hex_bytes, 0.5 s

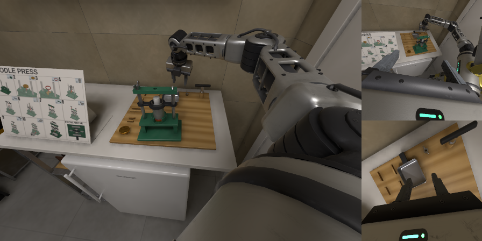R -4 314 634, 2 93 36, 96 9 -28, 50. L -371 -91 9, 45 49 75, 86 0 -51, 110. Base. Head -42 43. Camera 466, 0 68 73, 100 0 0

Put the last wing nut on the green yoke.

9BE905C416F49D27EA8BA800800800800800800000800800800800800
